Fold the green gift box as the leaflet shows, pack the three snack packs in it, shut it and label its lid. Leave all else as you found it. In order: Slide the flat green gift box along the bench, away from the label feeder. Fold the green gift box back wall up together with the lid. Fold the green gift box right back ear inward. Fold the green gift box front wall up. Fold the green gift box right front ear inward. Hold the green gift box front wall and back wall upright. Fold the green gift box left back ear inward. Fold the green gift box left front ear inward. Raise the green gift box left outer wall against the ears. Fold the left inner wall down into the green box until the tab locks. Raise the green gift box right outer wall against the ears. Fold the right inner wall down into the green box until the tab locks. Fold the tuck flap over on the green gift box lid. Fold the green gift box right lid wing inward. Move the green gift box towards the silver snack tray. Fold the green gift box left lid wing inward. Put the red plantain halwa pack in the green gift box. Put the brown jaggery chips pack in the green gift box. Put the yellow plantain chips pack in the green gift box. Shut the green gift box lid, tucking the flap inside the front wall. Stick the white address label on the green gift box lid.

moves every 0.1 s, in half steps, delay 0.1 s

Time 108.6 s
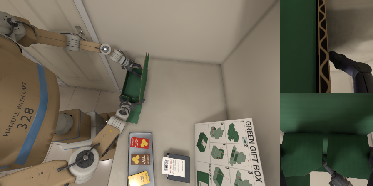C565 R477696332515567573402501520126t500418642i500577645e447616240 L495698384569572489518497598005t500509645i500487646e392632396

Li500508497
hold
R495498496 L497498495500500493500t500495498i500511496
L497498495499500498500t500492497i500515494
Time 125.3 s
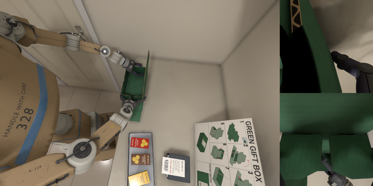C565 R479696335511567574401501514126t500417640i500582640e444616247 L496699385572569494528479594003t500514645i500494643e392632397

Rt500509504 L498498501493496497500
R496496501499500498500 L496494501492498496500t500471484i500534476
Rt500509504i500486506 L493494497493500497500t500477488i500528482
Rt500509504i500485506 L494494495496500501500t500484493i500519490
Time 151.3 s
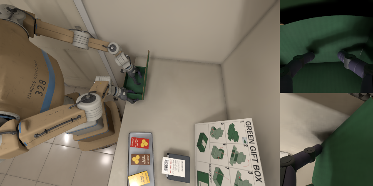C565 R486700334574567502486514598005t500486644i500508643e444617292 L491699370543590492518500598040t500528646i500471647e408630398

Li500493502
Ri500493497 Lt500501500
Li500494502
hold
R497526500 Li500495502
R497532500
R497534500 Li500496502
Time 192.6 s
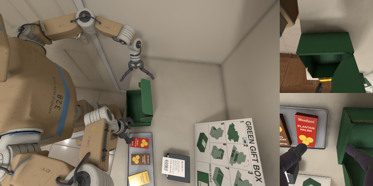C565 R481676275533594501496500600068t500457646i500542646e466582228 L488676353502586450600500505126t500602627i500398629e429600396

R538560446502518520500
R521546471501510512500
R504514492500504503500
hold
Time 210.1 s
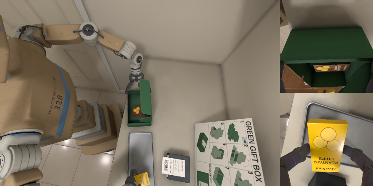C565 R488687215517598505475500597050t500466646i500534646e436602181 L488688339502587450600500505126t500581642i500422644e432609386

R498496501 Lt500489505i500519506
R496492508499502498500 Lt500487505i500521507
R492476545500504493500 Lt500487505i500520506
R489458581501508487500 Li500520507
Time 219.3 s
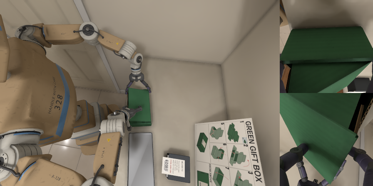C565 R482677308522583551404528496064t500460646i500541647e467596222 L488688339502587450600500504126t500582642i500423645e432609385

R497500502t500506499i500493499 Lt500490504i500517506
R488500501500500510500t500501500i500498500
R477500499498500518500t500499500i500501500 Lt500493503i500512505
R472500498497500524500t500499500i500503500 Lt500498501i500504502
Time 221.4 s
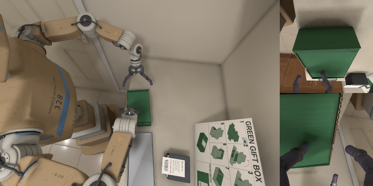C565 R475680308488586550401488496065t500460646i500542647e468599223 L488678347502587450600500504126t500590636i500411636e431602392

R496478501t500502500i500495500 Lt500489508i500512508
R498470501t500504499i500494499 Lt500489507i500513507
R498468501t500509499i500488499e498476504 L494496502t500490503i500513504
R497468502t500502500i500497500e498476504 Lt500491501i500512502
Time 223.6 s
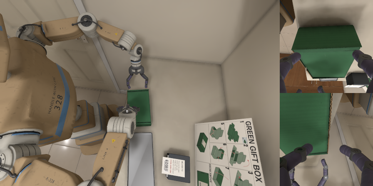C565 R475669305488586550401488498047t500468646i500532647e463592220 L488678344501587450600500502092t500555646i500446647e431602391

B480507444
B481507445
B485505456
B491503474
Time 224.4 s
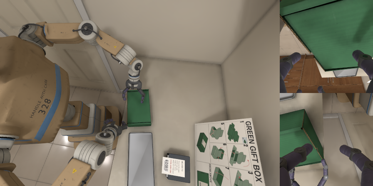C565 R461669286499586551402488518047t500468646i500532647e433592205 L482678322491587451598500482092t500555646i500446647e436602378

hold
R517496478498498484500t500501500i500499500 L516480516500494486500
R539496455497498468500 L541464530497488472500
R547494445498498460500t500505499i500493499 L552456534497484468500
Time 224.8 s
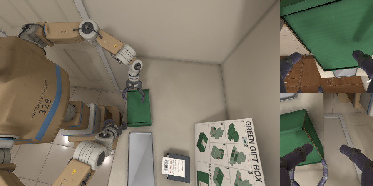C565 R462669285502586551402492518047t500468646i500531647e433591204 L483677323495587451599496484092t500555646i500446647e436601381

R545496443498496460500t500501500i500499500 L550456533498484467500
R545498443498496462500t500504500i500493499 L550456533497484465500
R547498442497496461500t500500501i500499500 L553456533497484465500
R547498445497498461500i500501500 L552458534497484468500
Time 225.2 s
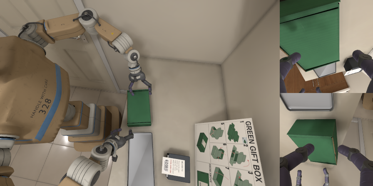C565 R473669272525583550403520515040t500471646i500527646e426593194 L496668330522584450596472495092t500555646i500446647e434598395

R548498444498498460500t500499500i500502500 L549460531497486468500
R545498446499498461500t500501500 L528474519498492480500
R547498445499496461500t500502499i500499500e465522468
R546502440498496460500t500506499i500493499
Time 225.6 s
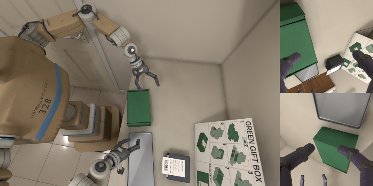C565 R485669260546573550413547512040t500471646i500528646e418599185 L506661336543577452588453504092t500555646i500446647e432597403

R546506438498498460500t500502500i500498500
R545512436498498460500t500504499i500495499
R545518436497498461500t500499500i500501500 L497498502
R546526440497498461500t500503499i500496499
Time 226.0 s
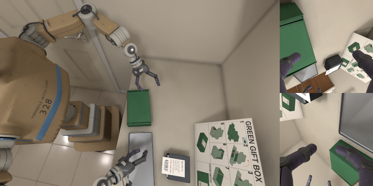C565 R496670247564558550429570509032t500475646i500524646e411605179 L506660336543576452588453505092t500555646i500446647e432598403

R549534448498496462500t500501501i500500501
R555548463500496468500t500502500i500496500
R555554481501498477500t500499501i500502501
R535538494501500487500t500504499i500493499
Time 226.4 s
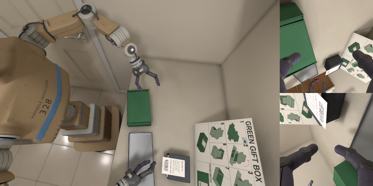C565 R507678235575541551449586506028t500477646i500522646e412615181 L506661336543576452588453505092t500555646i500446647e432598403

Rt500500501i500501501
hold
hold
Rt500499500i500502500
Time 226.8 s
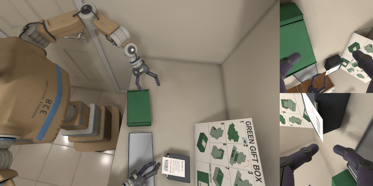C565 R512683234577537552454588507026t500478646i500521646e416620184 L506661336543576452588453505092t500555646i500446647e432598403

hold
hold
L498498501
hold
hold
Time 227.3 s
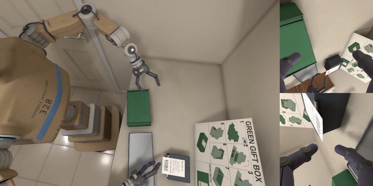C565 R512683234577537552454588507029t500477646i500522647e416620184 L507661335543576452588453504092t500555646i500446647e432598403

hold
R522502497t500503499i500497499 L497498502
R544508493t500505498i500494498
R544508496t500501500i500499500
R528502497t500503499i500496499
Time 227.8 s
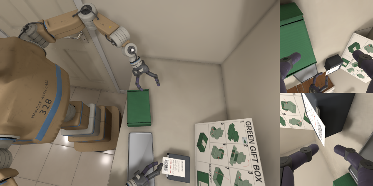C565 R517684233577537552454588507024t500479645i500520646e419622188 L507661336543576452588453505092t500555646i500446647e432598403

R516494498t500503501i500498501
R510494500t500502500i500497500
R506496501t500501501i500499501
Rt500502499i500497499
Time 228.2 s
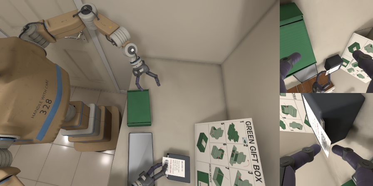C565 R522684233577537552454588507018t500482646i500517646e422624191 L507661335543576452588453504092t500555646i500446647e432598403

Rt500499500i500501500
Rt500503499i500496499
Rt500503501i500498501
Ri500497501
Rt500503501i500497501
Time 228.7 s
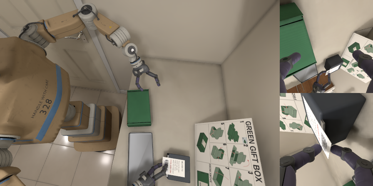C565 R522685233577537552454588507013t500485645i500514646e422624191 L507661335543576452588453504092t500555646i500446647e432598403

Rt500505500i500496500
Rt500505500i500495500
Rt500505500i500495500
Rt500505500i500495500
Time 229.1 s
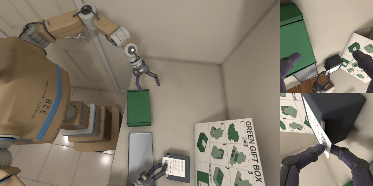C565 R522685233577537552454588507004t500490646i500510647e422624191 L507661336543576452588453504092t500555646i500446647e432598403

R497494502t500503500i500497500
R494486502t500503498i500495497
R492476503t500503498i500494497
R490466503t500506498i500493497
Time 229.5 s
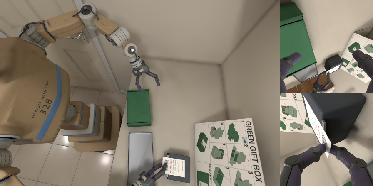C565 R522684233578537551454588507000t500492647i500508647e422624191 L507661335543576452588453504092t500555646i500446647e432598403

R485458503
R485454503t500504499i500495499
R483452504
R479436505i500494498
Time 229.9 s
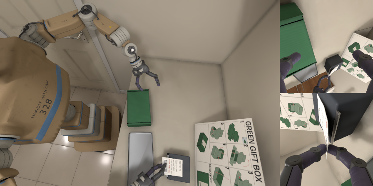C565 R520676233578537551454588507000t500494646i500507647e419618187 L507661336543576452588453505092t500555646i500446647e432598403

R475424506
R479446505
R490476503
hold
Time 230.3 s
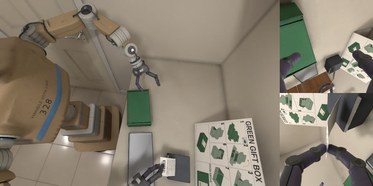C565 R516664234578537551454588507000t500494646i500507647e413611181 L506661335543576452588453504092t500555646i500446647e432598403

hold
R480492544498498501500e509490506
R462486584500494503500
R455482603501492504500
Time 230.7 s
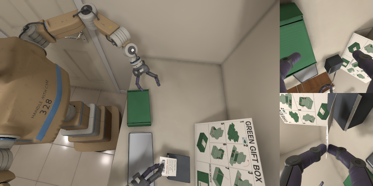C565 R515664236577537552453588506000t500494646i500507647e414610181 L507661335543576452588453504092t500555646i500446647e432598403

R455486603501492504500
R456490600500492503500
R456492600501492504500e535492529
R456494600501492504500e539492534
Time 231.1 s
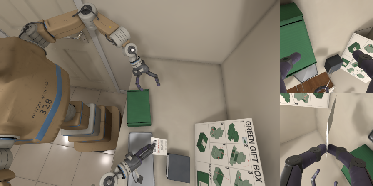C565 R506662258573539556451587504000t500494646i500507647e417609184 L507661336543576452588453504092t500555646i500446647e432598403

R456494600500492503500
R454498601501494504500
R455500603501494504500 L499498498
R457502602501492504500 L508502480
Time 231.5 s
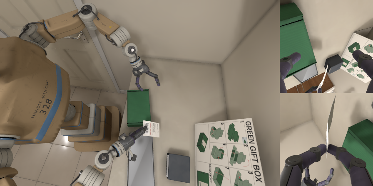C565 R497661279569541560448585502000t500494646i500507647e425608191 L507661336543576452588453504092t500555646i500446647e432598403

R458504599500492503500e546500561 L515508460
R456506597500492503500 L520512449
R457506592501492504500 L517510451
R471504560 L508506470
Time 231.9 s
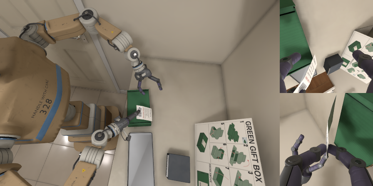C565 R488663300565543563446584499000t500494646i500507647e434609203 L510663328543576452588453504092t500555646i500446647e434599394

R487500524
L497496500
hold
hold
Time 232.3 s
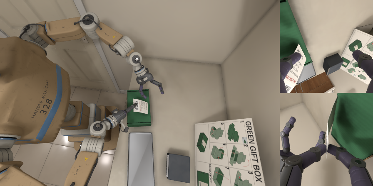C565 R484664308563544565444583498000t500494646i500507647e437610209 L512664324543576452588453504092t500555646i500446647e435600389

L497498502
hold
R499498498
hold
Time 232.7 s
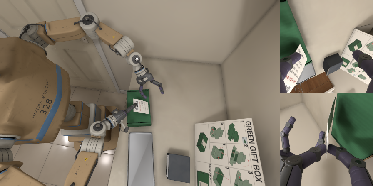C565 R484664308562544565444583498000t500494646i500507647e437610209 L512664324543576452588453505092t500555646i500446647e435600389

hold
hold
R493514500
R487530499
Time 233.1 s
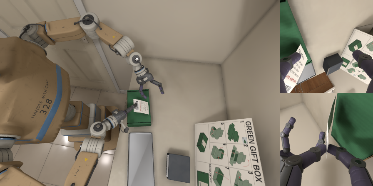C565 R485664308563544565444583498000t500494646i500507647e437610209 L512664324543576452588453505092t500555646i500446647e435600389

R484534502
R483532500
R483528500
R486524500 L497498495
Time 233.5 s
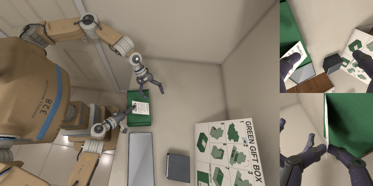C565 R482672307562544565444583498000t500494646i500507647e436616209 L512664324543576452588453505092t500555646i500446647e435600389

R487522499 L496504463
R487520499 L495514430
R492510499 L495526430
L494536453
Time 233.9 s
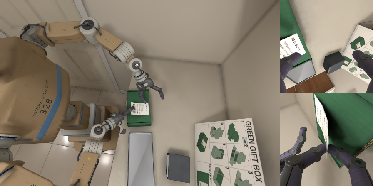C565 R479677307562544565444583498000t500494646i500507647e435621209 L512666315543576452588453504092t500555646i500446647e436602382

L493538480
L493534497
L495526503
L497522502
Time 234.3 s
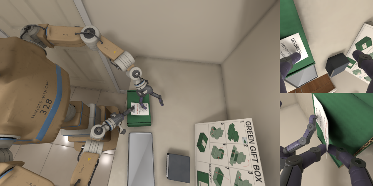C565 R479677307562544565444583498000t500494646i500507647e435621209 L511674311543576452588453504092t500555646i500446647e436607376

R498498501 L497512502
R498498501t500503498i500496498 L497508502502500499500
R498496501499500506500t500501499i500499499 Li500496500
R501496502499500508500t500499500i500501500 Li500495500
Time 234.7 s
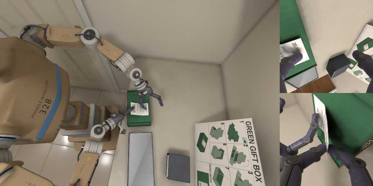C565 R479677307562544565444583498000t500493646i500507647e435621209 L511676310543577452588454504089t500555646i500449646e436609375

R500496503498498511500t500497500i500503500 Li500494500
R498496501499500513500t500498500i500502500e509472509
R501494502498500518500t500497500i500504500 Li500493500
R503496500497500524500t500494500i500507500
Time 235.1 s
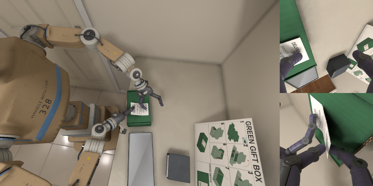C565 R480677307558550564437577497002t500491646i500509647e436617210 L511676310542577452589454504089t500555646i500449646e436609375

R504498502499500530500i500507500 Li500492501
R504500502499500533500i500506500
R504500502497500534500 Li500491500
R503500500497500534500t500498500i500504500
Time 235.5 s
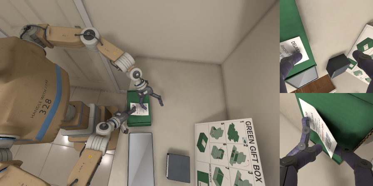C565 R480677307546561564422562497014t500485646i500516646e438610212 L511675310542577452589454504090t500555646i500449647e436608375

R493498500498500531500t500499500 Li500490500
R478496501497500524500t500498500i500503500 Li500490499
R460490499498500514500 Li500489499
R451484500499498506500
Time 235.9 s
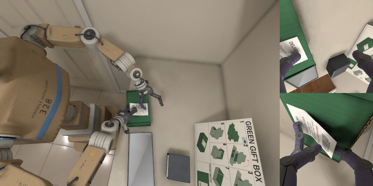C565 R480678307534570563411546496015t500484646i500515646e439606214 L511675310542577451589454504092t500555646i500446647e436608375

R460486502i500507501
Ri500509501 Li500502502
Ri500510501 Li500507503
Ri500510501 Li500510504
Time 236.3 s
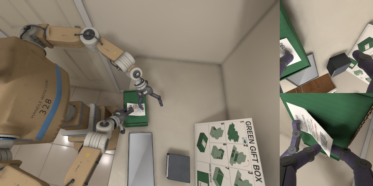C565 R474676307532571563410544496014t500483646i500514646e439605213 L510675310540577451590456505105t500555646i500434644e436608374

R494494502i500504501 Li500511504
Ri500497500 Li500513504
Ri500495500 Li500514503
Li500515503
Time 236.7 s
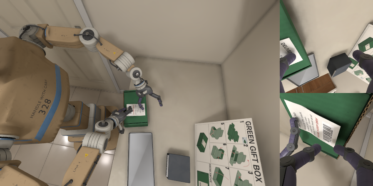C565 R473676307531571563410544495020t500483646i500519647e438605213 L510675310540577451590456505099t500555646i500439646e435608374

Li500512502
hold
Li500502501
Li500497500
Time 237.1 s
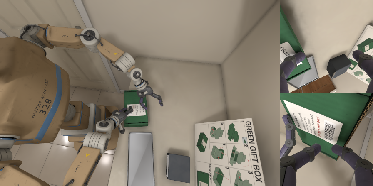C565 R473676307531571563410544495017t500483646i500517647e439605213 L511676311542577452589454504083t500555646i500455648e436609374

Li500493500
Li500491499
Li500490499
Li500488498
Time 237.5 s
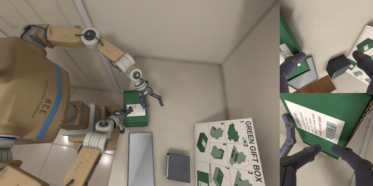C565 R473676307532571563410544495017t500483646i500517647e438605212 L511676311543577452588453504084t500555646i500455648e436609375

Li500487498
Li500486498
Li500485498
Li500484498
Li500484498
